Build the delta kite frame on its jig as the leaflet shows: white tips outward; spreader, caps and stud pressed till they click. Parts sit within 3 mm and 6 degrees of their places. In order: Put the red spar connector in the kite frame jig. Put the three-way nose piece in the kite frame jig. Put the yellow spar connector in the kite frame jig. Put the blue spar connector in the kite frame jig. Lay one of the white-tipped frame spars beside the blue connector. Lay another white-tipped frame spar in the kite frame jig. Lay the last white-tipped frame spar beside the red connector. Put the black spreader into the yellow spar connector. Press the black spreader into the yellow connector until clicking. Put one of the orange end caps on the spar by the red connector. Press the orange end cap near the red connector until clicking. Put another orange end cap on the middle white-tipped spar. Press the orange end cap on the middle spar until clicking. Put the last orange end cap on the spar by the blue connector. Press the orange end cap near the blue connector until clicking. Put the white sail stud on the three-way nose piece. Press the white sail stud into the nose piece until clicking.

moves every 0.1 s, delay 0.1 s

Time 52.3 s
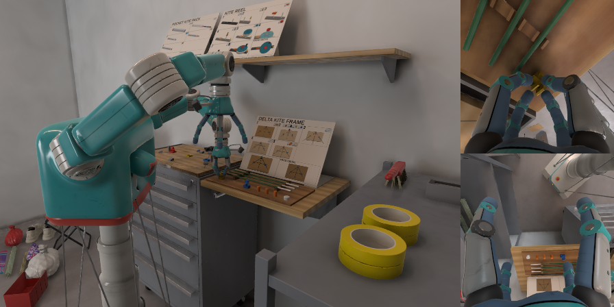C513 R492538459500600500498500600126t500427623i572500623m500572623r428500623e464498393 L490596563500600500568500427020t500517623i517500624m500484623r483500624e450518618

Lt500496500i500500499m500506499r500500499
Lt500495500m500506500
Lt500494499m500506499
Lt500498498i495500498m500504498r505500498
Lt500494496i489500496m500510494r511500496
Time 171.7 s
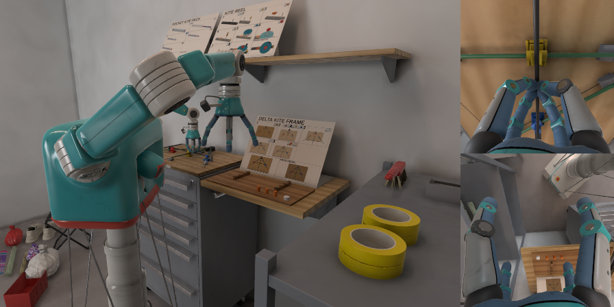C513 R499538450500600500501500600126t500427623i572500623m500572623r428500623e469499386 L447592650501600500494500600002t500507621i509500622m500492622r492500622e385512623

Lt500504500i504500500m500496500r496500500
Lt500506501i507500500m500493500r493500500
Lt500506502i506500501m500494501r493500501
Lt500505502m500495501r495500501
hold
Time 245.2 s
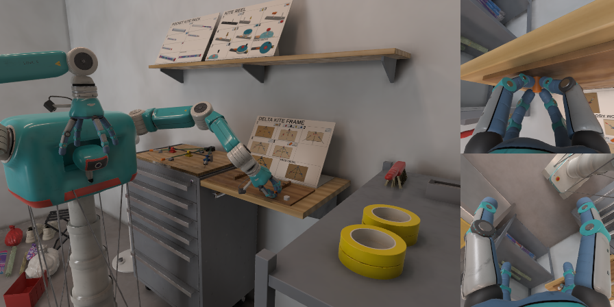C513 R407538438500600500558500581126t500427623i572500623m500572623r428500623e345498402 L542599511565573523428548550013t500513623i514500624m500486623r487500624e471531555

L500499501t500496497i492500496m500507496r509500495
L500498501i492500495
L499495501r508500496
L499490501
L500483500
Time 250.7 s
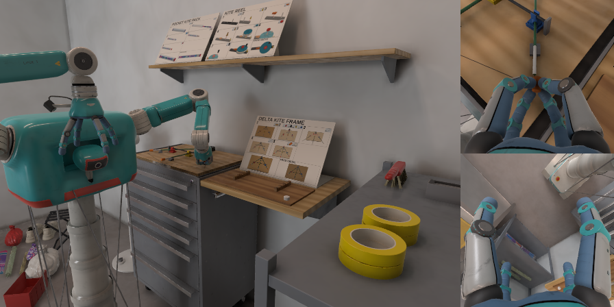C513 R406538438500600500558500581126t500427623i572500623m500572623r428500623e345498402 L468590591501566575571447547010t500511623i512500623m500487623r489500623e460519613

L498510499506497500500
L498510500506497499500
L498507504505498499500e506503489
L498504508503498500500
L499501510
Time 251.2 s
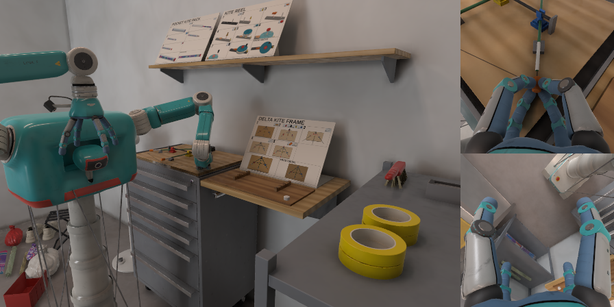C513 R407538438500600500558500581126t500427623i572500623m500572623r428500623e345498402 L467596591497558582568441544010t500511623i512500623m500488622r489500623e465522606

L499500510
L500499509
L500499509
L500499509
L500499507i495500498m501505498r504500498
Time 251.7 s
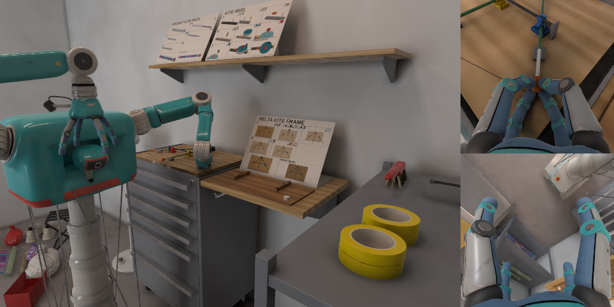C513 R407538438500600500558500581126t500427623i572500623m500572623r428500623e345498402 L467596596496557582568441544010t500511623i512500623m500488622r489500623e464522610

Lt500499499i498500499m500502499r502500499
L499499501t500501500i501500500m500499500r499500500
Lt500502500i502500500m500498500r498500500
Lt500503500i503500500m500496500r497500500
Lt500503500i503500500r497500500
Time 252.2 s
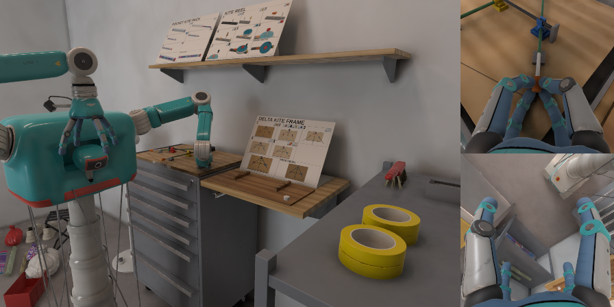C513 R407538438500600500558500581126t500427623i572500623m500572623r428500623e345498402 L467596597496557582568441544012t500513623i514500623m500487622r487500624e463522611

Lm500496500r497500500
Li501500500m500495501r497500500
L500499500m500495501r497500500
L500496497m500494502r496500501
L499494494m500494502
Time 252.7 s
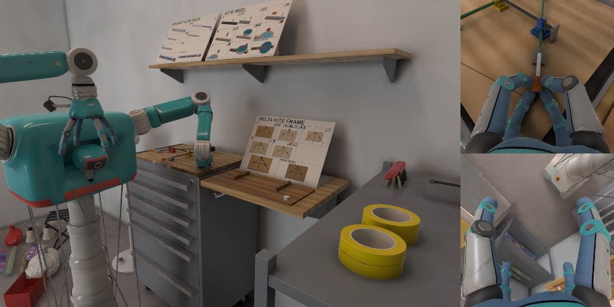C513 R407538438500600500558500581126t500427623i572500623m500572623r428500623e345498402 L467596598496557582568441544017t500516623i516500623m500486621r486500623e463522611

L499491493496501500500t500501500m500497501
L499488494491501500500m500502500
L499489499485501500500t500501500i501500500
L499491503480502500500t500496500i496500500m500503500r505500499
L499491506475502500500t500495500m500504500r506500499
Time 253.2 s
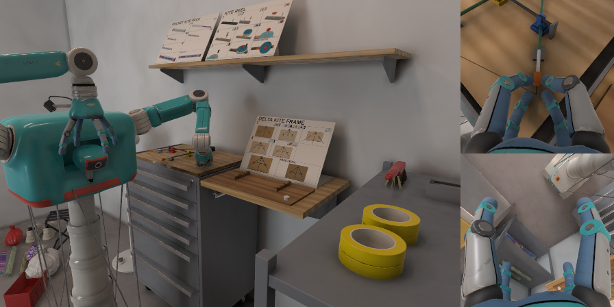C513 R407538438500600500558500581126t500427623i572500623m500572623r428500623e345498402 L467592594497567574568447550021t500517623i516500623m500482623r482500624e458519617

L499491506472502500500t500495500i496500500m500504500r506500500
L499491506472502500500t500495500i495500500m500505500r505500500
L499491505474502500500t500495500i495500500m500505500r505500500
L499492504479502500500t500495500i495500500m500505500r505500500e459514528
L499494503483502499500t500495500i495500500m500505500r505500500
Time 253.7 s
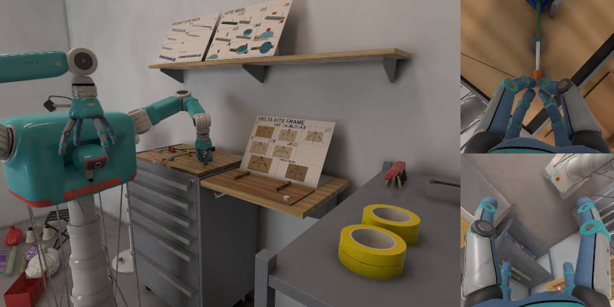C513 R406538438500600500558500581126t500427623i572500623m500572623r428500623e345498402 L467588596500594533571477567008t500509623i511500623m500488623r490500623e433521640

L500496502488501500500t500495500i495500500m500505500r506500500
L500497502493500500500i494500499m500505500r506500499
L500498501497500500500m500506500
Lt500493497i492500496m500507497r509500496
Li491500495m500507495r510500495
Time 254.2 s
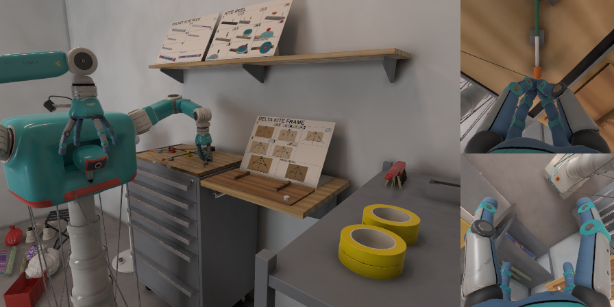C513 R407538438500600500558500581126t500427623i572500623m500572623r428500623e345499403 L467587597501599514572490569001t500507625i508500625m500492625r492500625e423525647

Li492500496m500506496r509500496
Li492500496
Lt500493496i491500496m500507497r509500495
Lt500494496i492500496
hold
Lm500507496
L499501499
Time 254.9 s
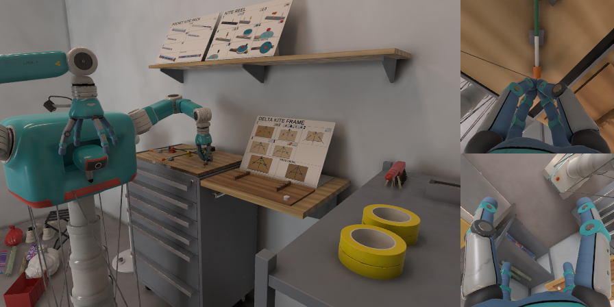C513 R407538438500600500558500581126t500427623i572500623m500572623r428500623e345499402 L467587597501599514572490569000t500506624i507500625m500493624r493500625e423525647

L499503496
L499507492r508500496
L499511489
L499514492
L499514497
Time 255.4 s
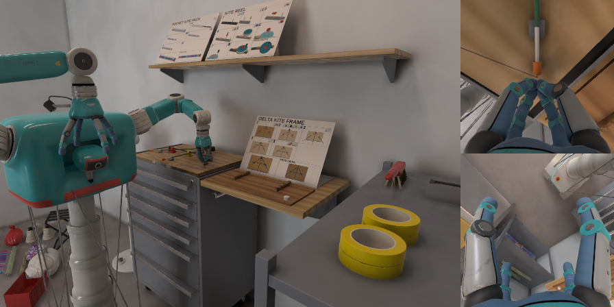C513 R406538438500600500558500581126t500427623i572500623m500572623r428500623e345499402 L467590594501599514572489569000t500506624i507500625m500493624r493500625e426524645

L500510502t500494497i493500496
L499506505r507500496
L500502507t500495497
L500499507
L500498506
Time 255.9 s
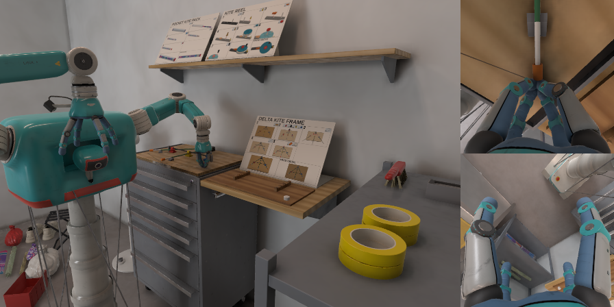C513 R407538438500600500558500581126t500427623i572500623m500572623r428500623e345499402 L467596594501599514572490569000t500506624i507500624m500493624r493500625e427523644

L499499508500499501500t500483488i476500483m500523484r524500482
L499500509t500472477i463500464m500536466r538500463
L500500510t500467468i458500450m500541452r543500449
Lt500468469m500540453r542500450
L500500509t500468470i459500452m500539454r542500451
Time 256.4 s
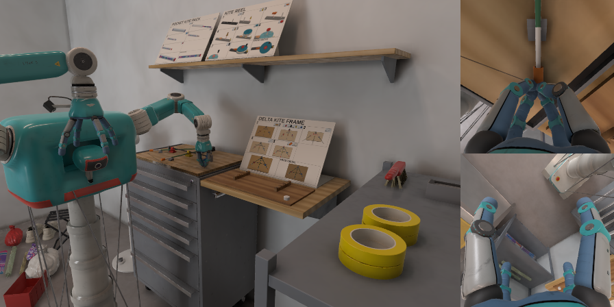C513 R407538437500600500558500581126t500427623i572500623m500572623r428500623e345499402 L467595595500599513572491569000t500504622i505500623m500495622r494500623e425524645

hold
hold
Li458500452r543500451
hold
hold
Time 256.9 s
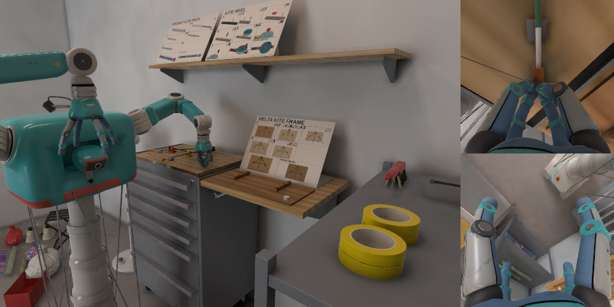C513 R407538437500600500558500581126t500427623i572500623m500572623r428500623e345499402 L467595595500599513572491569000t500504622i505500623m500495622r495500624e425524645

L499500508t500472477i462500462m500535465r539500461
L499500505t500477483i467500472m500530474r534500471
L499500502t500481488i473500480m500524482r528500479
L499500499t500484491i476500484m500521486r525500483
L499500496t500485491i479500486m500518488r522500485
L500499494t500486492i481500488m500516490r520500487
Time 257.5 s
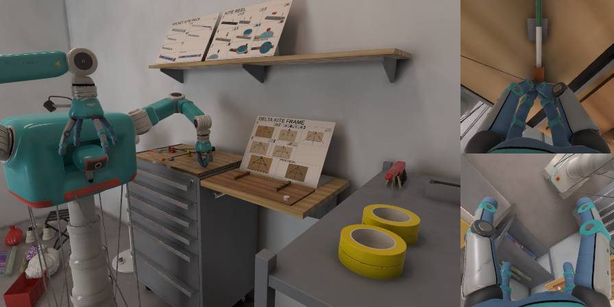C513 R406538438500600500558500581126t500427623i572500623m500572623r428500623e345499402 L467595595500599514571490569000t500505624i506500624m500495623r494500624e426523645

L500499495t500490494i484500490m500513492r516500490
Lt500502497i498500495m500500496r502500495
Lt500514499i512500498m500487499r488500498
Lt500517499i516500499m500484500r484500499
Lt500514501i514500501
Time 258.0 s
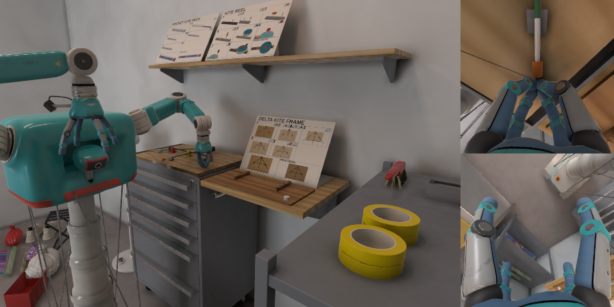C513 R407538438500600500558500581126t500427623i572500623m500572623r428500623e345499402 L467596593500599514571490569004t500509622i509500622m500491621r491500623e428523644

hold
hold
hold
L499498503
L499498506
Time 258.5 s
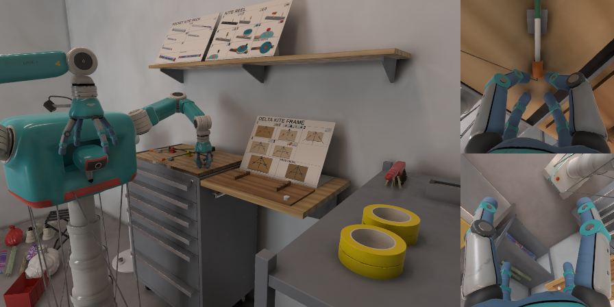C513 R407538438500600500558500581126t500427623i572500623m500572623r428500623e345499402 L467596593500599514571490569032t500523623i522500623m500478623r477500623e428523644

L500499509e492505505
L500499512
L500499513
L500499511
L500499506
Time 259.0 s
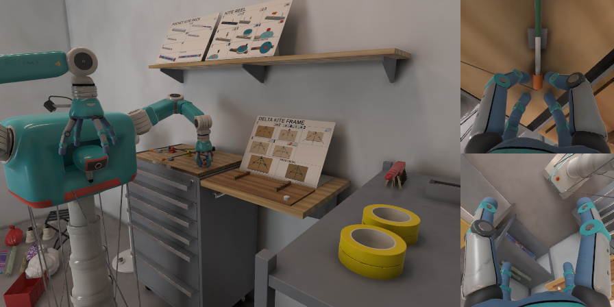C513 R407538438500600500558500581126t500427623i572500623m500572623r428500623e345499403 L467596598500599514571490569032t500523623i523500623m500478623r477500623e423525646

hold
hold
Lt500495500i495500500m500504500r505500500
hold
Lt500495500i495500500m500504500r505500500
Lt500495500i495500500m500505500r505500500
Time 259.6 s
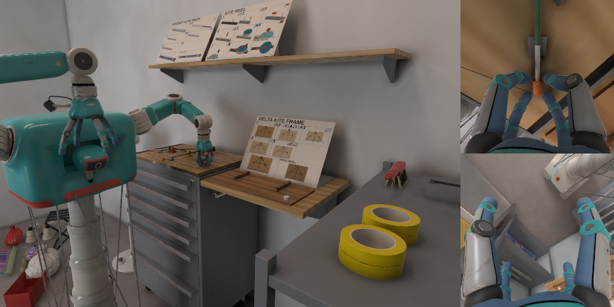C513 R407538438500600500558500581126t500427623i572500623m500572623r428500623e345499403 L467596600500599514571490569026t500519623i520500623m500480623r480500623e422525647

Lt500495500i495500500r505500500
Lt500498500i497500500m500505500r505500500
Lt500500499i500500499m500505500r506500500
L499499501t500497499i496500498m500502499r503500499
Lt500493497i490500496m500506497r507500496
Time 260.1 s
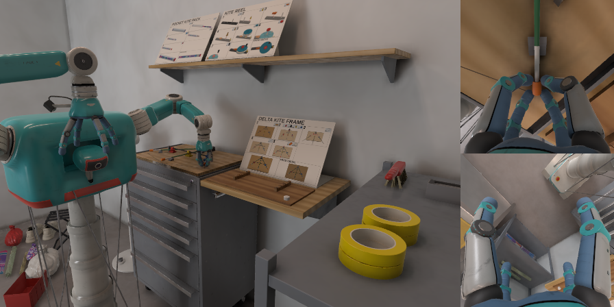C513 R406538438500600500558500581126t500427623i572500623m500572623r428500623e345499403 L467595600500599514571490569018t500516624i517500624m500485624r485500624e422525647

Lt500491497i488500495m500507496r508500495
Lt500494497i491500496r507500496
L500499499m500506497r506500497
hold
L500499498i491500496
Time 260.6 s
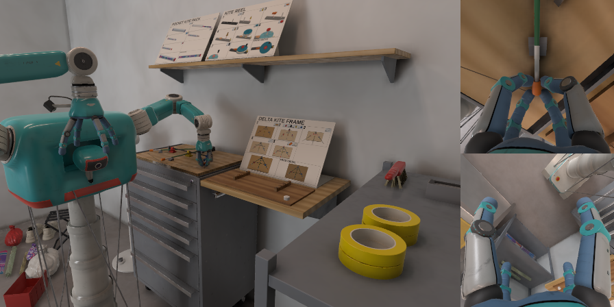C513 R406538438500600500558500581126t500427623i572500623m500572623r428500623e345499403 L467596600500599514571490569016t500514623i516500623m500485623r487500623e422525647

L499498498
L499498498m500507497r507500497
L500499498t500494498
L500499499i490500496
hold
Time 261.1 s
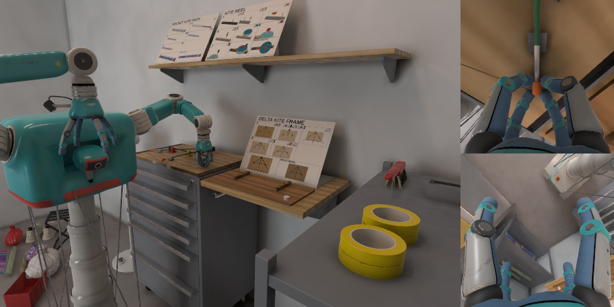C513 R406538438500600500558500581126t500427623i572500623m500572623r428500623e345499403 L467595599500599514571490569016t500515623i516500623m500486623r487500623e423525646

Lt500493497m501507496r508501496
Lm501508496
Li489501495m501508496
L499499501i489501495m501508496r508501496
L499499503i489501495m501508496r508501496
L500499504t500493496i489501495m501508496r509501496
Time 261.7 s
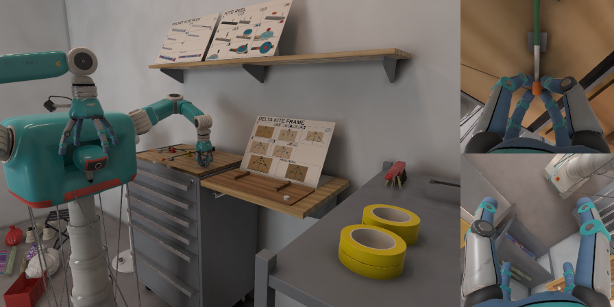C513 R407538438500600500558500581126t500427623i572500623m500572623r428500623e345499403 L467596599500599514571490569015t500514624i515500623m500486623r487500623e423525646

L500499504i489501495m501508496r509501496
L500499503i489501495m501509496r509501496
L499499503t500495498i492501497m501506497r506501497
Lt500499499i498500499m500502499r502500499
Lt500501500i501500500m500499500r499500500
